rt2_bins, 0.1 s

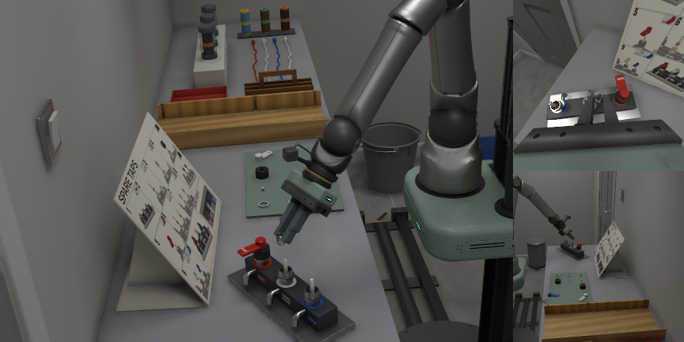R 459 325 943, 57 32 -75, 49 -87 0, 16. Base. Camera 488 1516 1710, 1 -89 -46, -100 3 -8

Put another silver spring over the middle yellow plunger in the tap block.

0 128 133 127 129 126 129 232 128 128 128
